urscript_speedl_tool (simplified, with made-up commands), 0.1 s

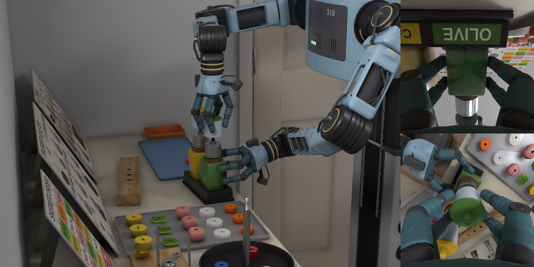R 24 494 1658, 0 100 0, -63 0 -78, 36, tips 19 -26 131, 19 27 131, -19 27 131, -19 -27 131. L 41 625 1664, -91 23 -35, 36 0 -93, 53, tips 19 34 131, 19 -35 132, -19 -35 132, -19 34 132. Base. Camera 1521, -1 30 95, 100 2 0

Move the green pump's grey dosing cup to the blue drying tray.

right: speedl(in_tool([0.000, 0.000, 0.000, 0.00, 0.00, 0.00]), a=5)
right: rq_move(203)
right: set_thumb([0.000, 0.029, -0.015])
right: set_index([0.000, -0.055, -0.019])
right: set_middle([0.000, -0.059, -0.019])
right: set_ring([0.000, 0.054, -0.019])
left: speedl(in_tool([0.000, 0.000, 0.000, 0.00, 0.00, 0.00]), a=5)
left: rq_move(174)
left: set_thumb([0.000, -0.128, -0.030])
left: set_index([0.000, 0.182, -0.060])
left: set_middle([0.000, 0.182, -0.060])
left: set_ring([0.000, -0.178, -0.060])
set_base([0.000, 0.000, 0.00])
